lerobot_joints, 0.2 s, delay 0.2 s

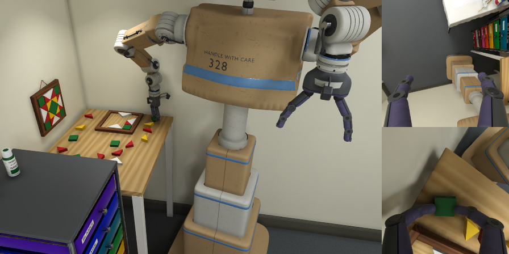R joints -37 66 -96 85 45 -16 35, -202 -476 9, 0 0 -100, 73 68 0, 33, tips 0 -26 130, 0 24 131. L joints 137 21 -123 85 -84 44 -127, 409 257 480, 0 0 -100, 0 -100 0, 126, tips 0 75 146, 0 -74 147. Torso joints 654. Base. Camera 1058 190 840, -80 -29 -53, -36 93 3
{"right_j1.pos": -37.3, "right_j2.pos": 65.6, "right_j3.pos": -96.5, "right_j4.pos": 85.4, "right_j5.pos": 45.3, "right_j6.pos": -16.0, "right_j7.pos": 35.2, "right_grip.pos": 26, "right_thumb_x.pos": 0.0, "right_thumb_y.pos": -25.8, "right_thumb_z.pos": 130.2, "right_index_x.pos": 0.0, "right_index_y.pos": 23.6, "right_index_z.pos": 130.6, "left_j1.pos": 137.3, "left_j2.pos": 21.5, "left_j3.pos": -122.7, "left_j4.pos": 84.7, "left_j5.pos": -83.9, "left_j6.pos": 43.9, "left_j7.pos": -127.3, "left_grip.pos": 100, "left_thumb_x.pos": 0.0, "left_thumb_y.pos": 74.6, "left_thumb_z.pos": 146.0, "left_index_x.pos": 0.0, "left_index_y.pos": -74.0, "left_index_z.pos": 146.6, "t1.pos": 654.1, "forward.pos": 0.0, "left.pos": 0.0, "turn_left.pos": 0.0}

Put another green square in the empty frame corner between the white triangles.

{"right_j1.pos": -38.9, "right_j2.pos": 68.5, "right_j3.pos": -96.9, "right_j4.pos": 89.3, "right_j5.pos": 47.6, "right_j6.pos": -16.1, "right_j7.pos": 34.8, "right_grip.pos": 14, "right_thumb_x.pos": 0.0, "right_thumb_y.pos": -18.8, "right_thumb_z.pos": 128.2, "right_index_x.pos": 0.0, "right_index_y.pos": 16.5, "right_index_z.pos": 127.5, "left_j1.pos": 137.2, "left_j2.pos": 21.4, "left_j3.pos": -122.7, "left_j4.pos": 84.7, "left_j5.pos": -83.9, "left_j6.pos": 43.9, "left_j7.pos": -127.3, "left_grip.pos": 100, "left_thumb_x.pos": 0.0, "left_thumb_y.pos": 74.6, "left_thumb_z.pos": 146.0, "left_index_x.pos": 0.0, "left_index_y.pos": -74.0, "left_index_z.pos": 146.6, "t1.pos": 654.2, "forward.pos": 0.0, "left.pos": 0.0, "turn_left.pos": 0.0}
